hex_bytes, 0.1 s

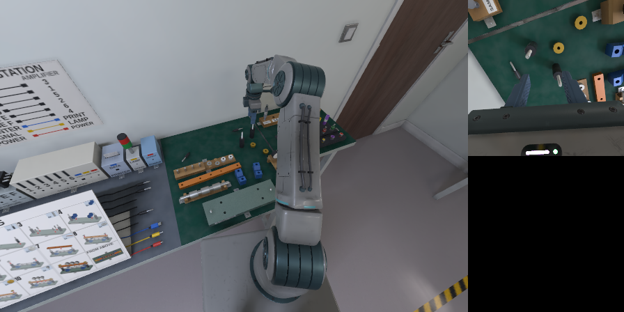R 87 597 715, 0 100 0, 16 0 -99, 50. Base. Head -9 52. Camera 771, 0 78 62, 100 0 0

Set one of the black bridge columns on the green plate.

8437AB87D7FD7FF77F8C8800800800800800
